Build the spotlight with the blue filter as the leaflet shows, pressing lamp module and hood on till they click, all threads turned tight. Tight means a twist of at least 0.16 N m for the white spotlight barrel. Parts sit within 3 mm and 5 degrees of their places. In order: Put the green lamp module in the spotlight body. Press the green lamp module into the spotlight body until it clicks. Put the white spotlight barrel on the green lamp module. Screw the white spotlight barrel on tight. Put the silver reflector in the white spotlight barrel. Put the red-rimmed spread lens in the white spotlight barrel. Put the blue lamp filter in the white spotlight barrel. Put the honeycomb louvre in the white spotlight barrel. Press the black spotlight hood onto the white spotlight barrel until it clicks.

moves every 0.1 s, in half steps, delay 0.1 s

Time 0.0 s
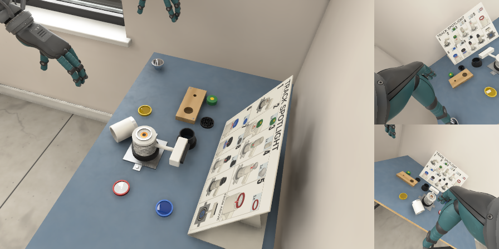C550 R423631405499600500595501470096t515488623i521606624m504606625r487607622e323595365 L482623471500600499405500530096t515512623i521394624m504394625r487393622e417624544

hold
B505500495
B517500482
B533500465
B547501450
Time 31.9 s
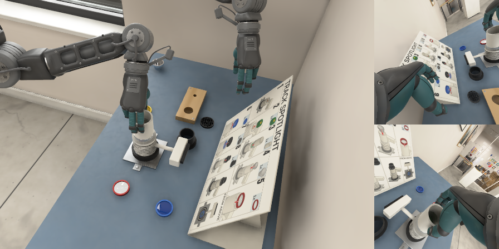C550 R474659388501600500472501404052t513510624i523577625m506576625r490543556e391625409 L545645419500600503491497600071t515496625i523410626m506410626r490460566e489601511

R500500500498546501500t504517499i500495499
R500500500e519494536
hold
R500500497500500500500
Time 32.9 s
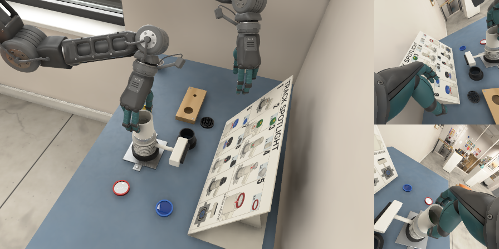C550 R474659388500600500454500411055t513508624i524579625m506577625r490543556e397624420 L545645419500600503491497600071t515496625i523410626m506410626r490460566e489601511

Rt501494500i500509500m500510500r500498505
Rt502496500r500499505
Rt501500500r500499505
R501498502500490500500t501502500r500499505e491504489
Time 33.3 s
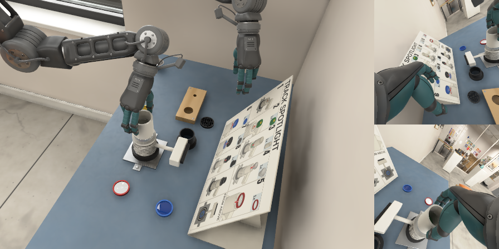C550 R474659388500600500454500411070t514503624i524588625m506587625r490541560e397624420 L545645419500600503491497600071t515496625i523410626m506410626r490460566e489601511

R503498500500450500500r500499505e458514437
R499500498500410500500e423518403
R495502497498390501500t500501500
R497500502500386500500
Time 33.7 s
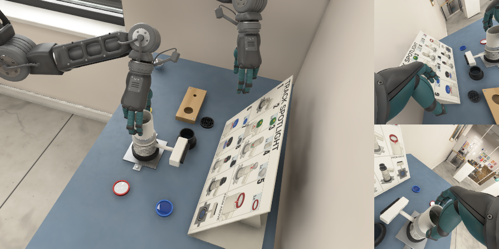C550 R475659387500600500484500401069t515504624i524588625m506588625r490540565e389626410 L545645419500600503491497600071t515496625i523410626m506410626r490460566e489601511

R501500504500386500500
R501498502500384500500
R500498500500384500500
R500498500502384499500
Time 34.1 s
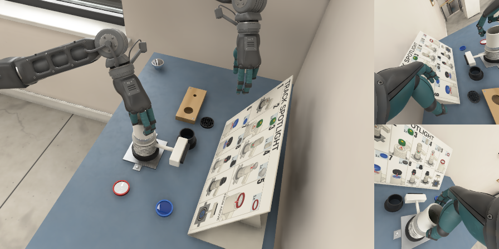C550 R474659388499600499569500427068t515505624i524588625m506588625r490540566e367624389 L545645419500600503491497600071t515496625i523410626m506410626r490460566e489601511

R500498500502386499500
R500498500502388499500
R502498499502392499500
R502498499502396499500
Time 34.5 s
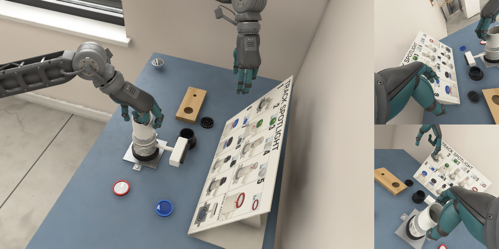C550 R474659388499600499600501499068t515505624i524588625m506588625r490540566e362613371 L545645419500600503491497600071t515496625i523410626m506410626r490460566e489601511

R502498499502400499500
R503498500502400499500e549446456
R503498500502398499500
R502498496500392500500
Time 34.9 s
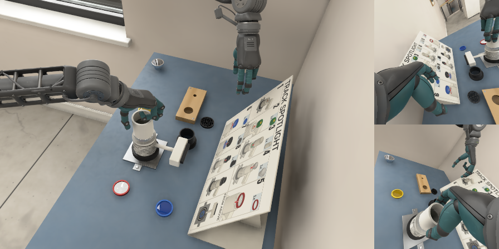C550 R474659388500600499576501565068t515505624i524588625m506588625r490540566e371603363 L545645419500600503491497600071t515496625i523410626m506410626r490460566e489601511

R501500502501386502500
R502498503501386502500
R501498502501386502500
R501498502500386500500
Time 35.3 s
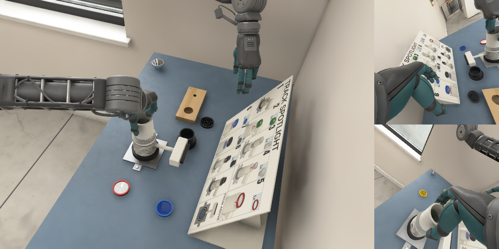C550 R474659388500600500507500600068t515505624i524588625m506588625r490540566e391599367 L545645419500600503491497600071t515496625i523410626m506410626r490460566e489601511

R501500502498384501500e603458541
R501500502498384501500
R502498499497386502500
R501498502497386502500e564458536
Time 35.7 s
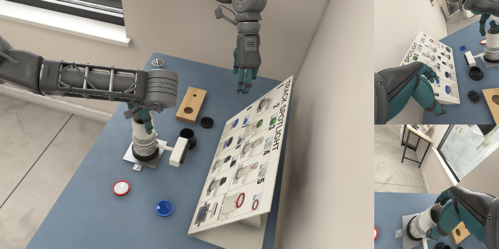C550 R474659388501600501432500573068t515505624i524588625m506588625r490540566e410591375 L545645419500600503491497600071t515496625i523410626m506410626r490460566e489601511

R501498502498410501500e545458518
R502498499498454501500
R499500498498486501500
hold
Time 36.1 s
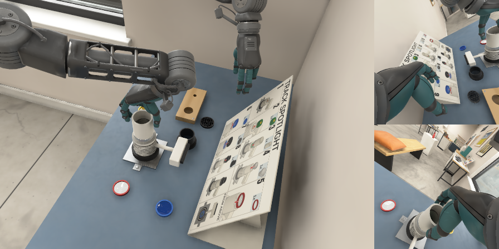C550 R474659388500600500405500531068t515505624i524588625m506588625r490540566e416586378 L545645419500600503491497600071t515496625i523410626m506410626r490460566e489601511

hold
Rt500511500i500494500m500490500
hold
Rt500504500i500494500m500495500
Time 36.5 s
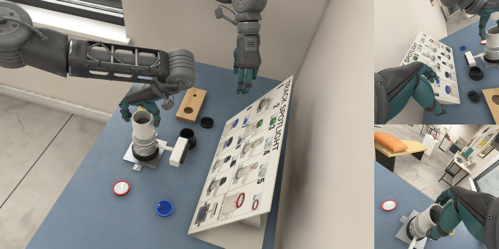C550 R474659388500600500405500530059t515510624i524585625m506583625r490540566e416586378 L545645419500600503491497600071t515496625i523410626m506410626r490460566e489601511

Rt500498500i500495500
Rt500501500i500499500m500499500
Rt500508500i500498500m500496500r500500499
Rt501514499i500495500m500493499r500500497
Rt501515499m500493499
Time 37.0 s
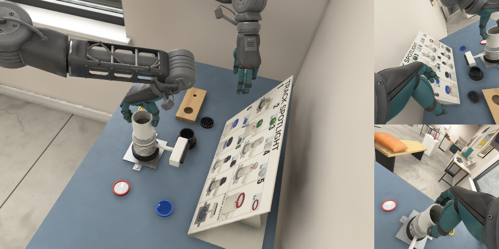C550 R474659388500600500405500530054t515511625i524580625m506580625r490540565e416586378 L545645419500600503491497600071t515496625i523410626m506410626r490460566e489601511

R498500501500524500500t501515498i499493499m500491498r500500497e495492491
R498500501500568500500t501515498r500500497
R499500498500602500500t500516498e455508459
R499500498502612499500r500500497
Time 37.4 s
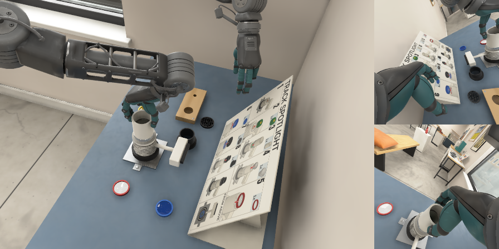C550 R474659388500600500418500558052t515512624i524579625m506579625r490541561e412586374 L545645419500600503491497600071t515496625i523410626m506410626r490460566e489601511

R499500498502614499500
R499500498502614499500i500494500r500501497
R500500497502614499500
R500500497502616499500
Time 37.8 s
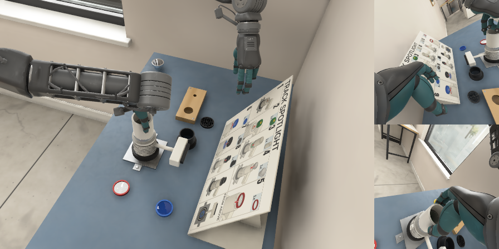C550 R474659388500600499485501599052t514512624i524579625m506580625r490541558e393592363 L545645419500600503491497600071t515496625i523410626m506410626r490460566e489601511

R500500497502614499500t502515498r500501499
R500498497502608499500
R499498498500604497500
R499498498500600497500e425514493
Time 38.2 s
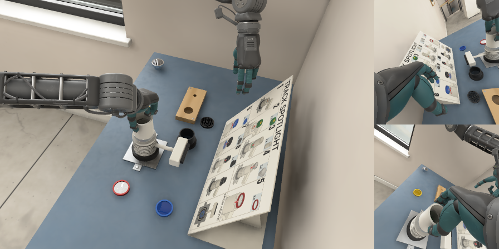C550 R474659388499600500560501580052t515513624i524580625m506580625r490542557e374594357 L545645419499600503491497600071t515496625i523410626m506410626r490460566e489601511

R499498498500596497500e434544519
R499498498500596497500e443576547
R500498497499598498500e457588568
R499498496500604500500
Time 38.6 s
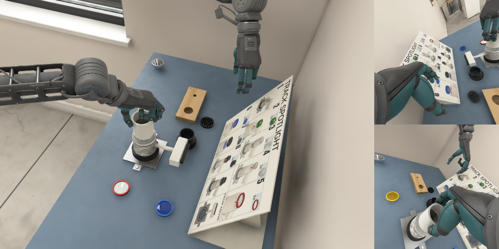C550 R474659388500600501597500524052t515513624i524580626m506581625r490542557e363607365 L545645419499600503491497600071t515496625i523410626m506410626r490460566e489601511

R499498496500610500500
R499498496499614498500
R499498496497616500500
R499498496498616501500
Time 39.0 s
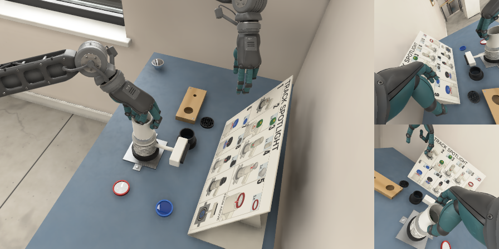C550 R474659388500600501586501449052t516513624i524580626m507581625r490542557e366620382 L545645419500600503491497600071t515496625i523410626m506410626r490460566e489601511

R499498496498616501500
R498500497498614501500e583520579
R498500497498614501500
R498500497498604501500e585496565
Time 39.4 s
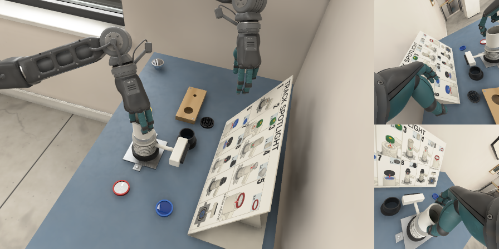C550 R475659388501600501521501402052t517512624i524579625m507579625r490542557e382626399 L545645420500600503491497600071t515496625i523410626m506410626r490460566e489601511

R499498498500590500500e574494574
R499498496500580500500e567494607
R498500497501558502500e549494604
R497500500500526503500
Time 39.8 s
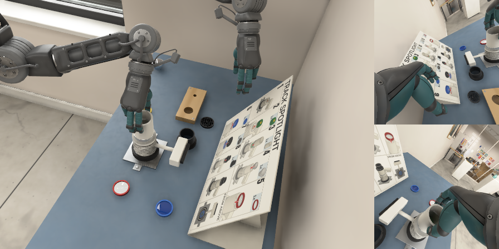C550 R475659388501600501459501409052t515511624i524578625m506578625r490542557e396625418 L545645419500600503491497600071t515496625i523410626m506410626r490460566e489601511

hold
hold
R500500500500500500500
hold
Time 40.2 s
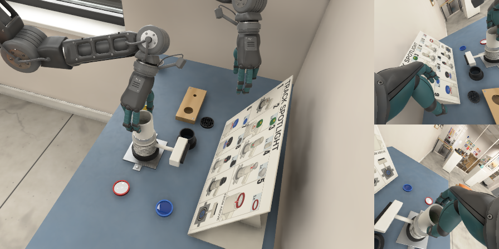C550 R475659388500600500453500412052t516511624i524578625m506578625r490542557e397624420 L545645419500600503491497600071t515496625i523410626m506410626r490460566e489601511

hold
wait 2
Rt500509500i499498500m500496500
R497500500t500501500i500499500m500499500
Rt500498500i500502500m500502500
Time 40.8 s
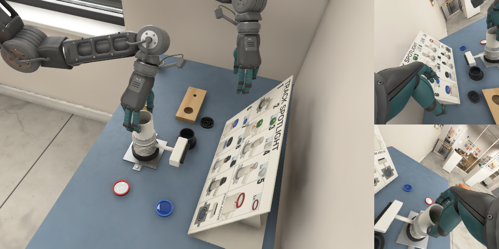C550 R475659388500600500453500412054t516510624i524579626m506579625r490542557e397624420 L545645419500600503491497600071t515496625i523410626m506410626r490460566e489601511

Rt500496500i500504500m500504500
Rt499493500i500510500m500509500r500499502
Rr500499505
Rt499498500i500505500r500499505
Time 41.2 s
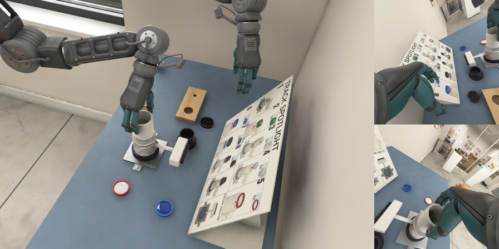C550 R474659388500600500453500412068t516503624i524587626m506587625r490541559e397624420 L545645419500600503491497600071t515496625i523410626m506410626r490460566e489601511

Rt500501500r500499506
R502498499500480500500t500502500e482506474
R500498497499436498500r500499503e445514421
R498500497499400498500r500500502e415518399
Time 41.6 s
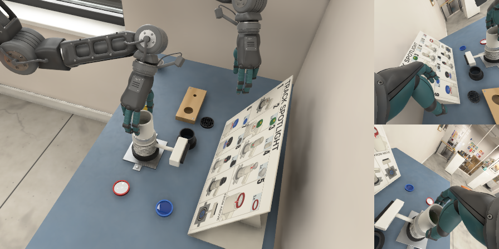C550 R475659388500600500463500407069t515504624i524588626m506588625r490540564e396625418 L545645419500600503491497600071t515496625i523410626m506410626r490460566e489601511

R494502499498386501500
R498500504501386502500
R502498503500386500500
R502498499500386500500
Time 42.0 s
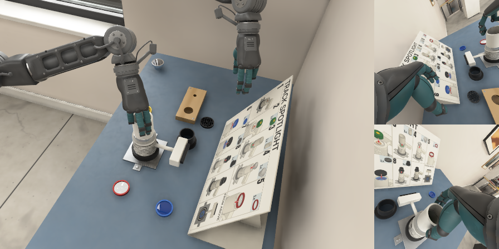C550 R474659388499600500540500408068t515505624i524588626m506588625r490540566e378627399 L545645420500600503491497600071t515496625i523410626m506410626r490460566e489601511

R500500500500384500500
R500500503502384499500
R501498502502384499500
R500496500502388499500
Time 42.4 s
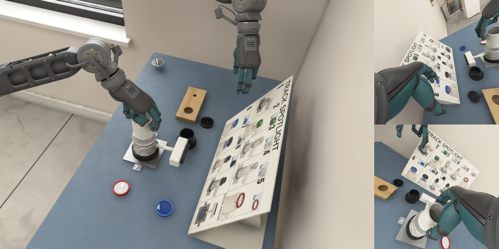C550 R474659389498600499597501476068t515505624i524588626m506588625r490540566e362618377 L545645419500600503491497600071t515496625i523410626m506410626r490460566e489601511

R500496497502394499500
R502498499502400499500
R503498500502400499500e539450456
R503500500502400499500e556448461
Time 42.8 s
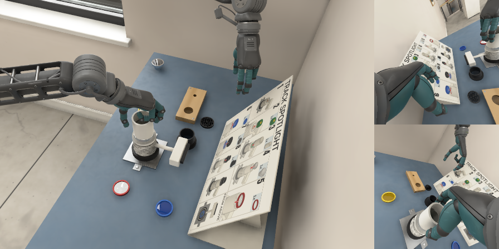C550 R474659388499600499588501547068t515505624i524588626m506588625r490540566e366607365 L545645419500600503491497600071t515496625i523410626m506410626r490460566e489601511

R503498498502398499500
R503498498500394500500
R502498503501388502500
R502500503501386502500
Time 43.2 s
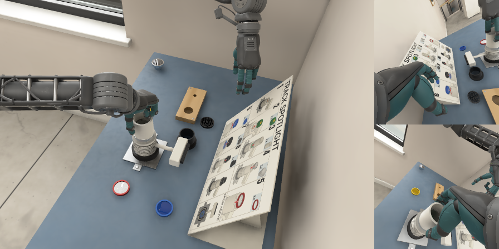C550 R474659388500600499532501595068t515505624i524588626m506588625r490540566e382600364 L545645419500600503491497600071t515496625i523410626m506410626r490460566e489601511

R501498502501386502500
R501498502500386500500
R502498503498384501500
R502500503498384501500e593460546
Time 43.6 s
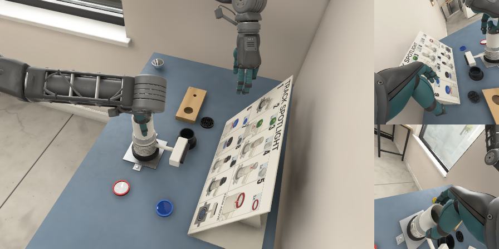C550 R474659388501600500454500589068t515505624i524588626m506588625r490540566e403595371 L545645419500600503491497600071t515496625i523410626m506410626r490460566e489601511

R502500503498384501500
R501498502498386501500e562454533
R500498503498418501500e541460516
R500498497498462501500
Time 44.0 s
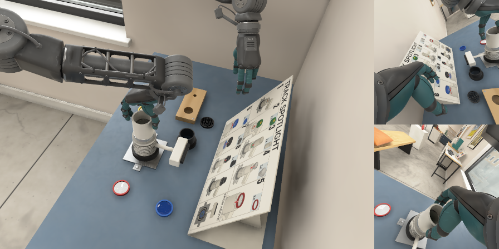C550 R474659388501600501406500534068t515505624i524588626m506588625r490540566e415586377 L545645419500600503491497600071t515496625i523410626m506410626r490460566e489601511

R499500498
hold
hold
hold
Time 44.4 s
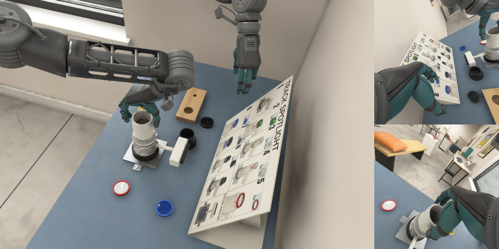C550 R474659388500600500405500530068t515505624i524588626m506588625r490540566e416586378 L545645419500600503491497600071t515496625i523410626m506410626r490460566e489601511

Rt500508500i500493500m500492500
Rt500503500i500499500m500499500
Ri499500500m500499500
Rt500504500i500496500m500495500
Ri500496500m500495500
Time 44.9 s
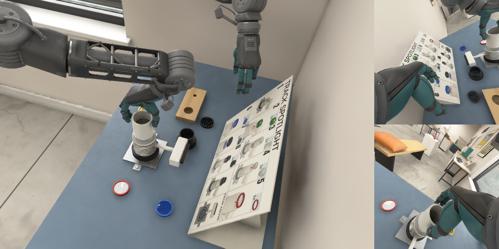C550 R474659388500600500405500530062t515508624i524586626m506585625r490540566e416586378 L545645419500600503491497600071t515496625i523410626m506410626r490460566e489601511

Ri500496500m500495500
Rt500499500i500495500m500497500
Rt500505500i500498500r500500499
Rt500511499i500497499m500496499r500500497
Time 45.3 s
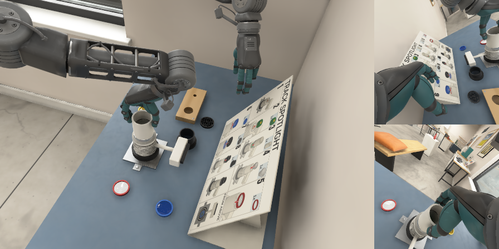C550 R474659388500600500405500530055t515510625i524580626m506579625r490540566e416586378 L545645419500600503491497600071t515496625i523410626m506410626r490460566e489601511

Rt500516498i499496499m500494498
R500500500500514500500r500500497
R498500501500554500500t501516499i499493500m500492499r500500497
R497500500500592500500
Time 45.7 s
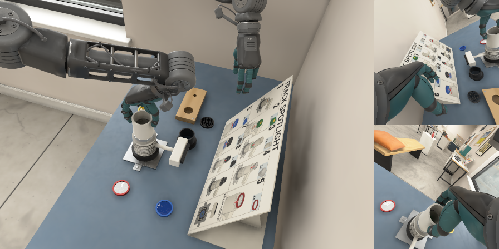C550 R474659388500600500411500545053t515512624i523580625m506579625r490540562e414587377 L545645419500600503491497600071t515496625i523410626m506410626r490460566e489601511

R499500498500610500500r500500497e442522456
R499500498500614500500t501516498
R499500498502616499500t502516498r500501497
R499500498502616499500e398526448
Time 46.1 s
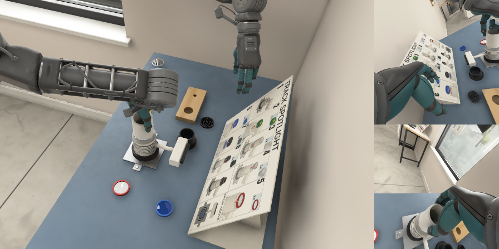C550 R474659388500600499469501595052t514512625i523580626m506579625r490541559e400592367 L545645419500600503491497600071t515496625i523410626m506410626r490460566e489601511

R499500498502614499500
R498500497502614499500r500501498
R498500497502610499500
R498500497502606499500
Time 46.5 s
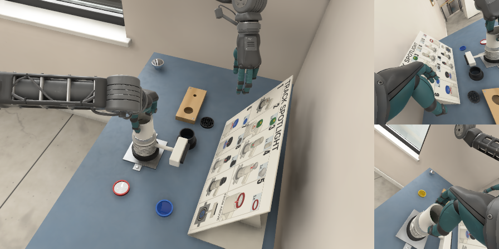C550 R474659388499600500547501588052t514513624i523580626m506580626r490542556e379596360 L545645419500600503491497600071t515496625i523410626m506410626r490460566e489601511

R499498498502600499500e423510490
R499498498500596497500t503514499i499492499m500490498r500501500e432536513
R499498498500596497500e439568543
R499498498499600498500e453582563
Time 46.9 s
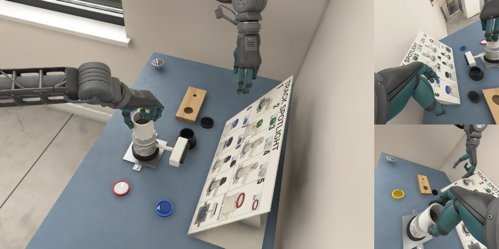C550 R474659388500600500593500537052t515513625i523581626m506580626r490543556e365603362 L545645419499600503491497600071t515496625i523410626m506410626r490460566e489601511

R498500497500604500500
R498500497500608500500
R498498497499612498500
R498500497497616500500
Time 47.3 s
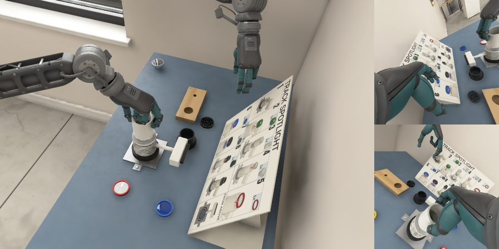C550 R474659388500600501593501464052t517513625i524581626m507580626r490543556e363617377 L545645419500600503491497600071t515496625i523410626m506410626r490460566e489601511

R498500497498616501500
R498498497498616501500t498514498
R498500497498616501500e581524583
R499500498498614501500
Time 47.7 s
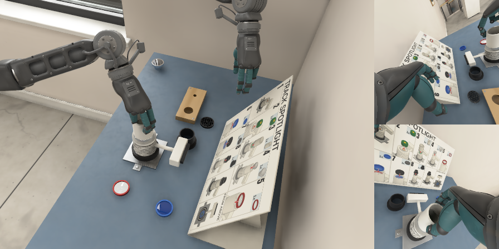C550 R474659388500600501536501407052t518512625i524580626m507579625r490543556e376626395 L545645420500600503491497600071t515496625i523410626m506410626r490460566e489601511

R498500497498608501500e586498570
R497500500498594501500
R499498498498582501500e567490585
R499500498500564500500i500495499m499494498e556492603
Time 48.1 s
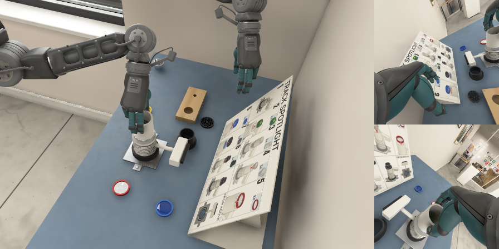C550 R474659388500600500468500405052t516510625i523578625m507577625r490543556e392625411 L545645419500600503491497600071t515496625i523410626m506410626r490460566e489601511

R497500500500536500500
hold
R498500497498500501500
hold
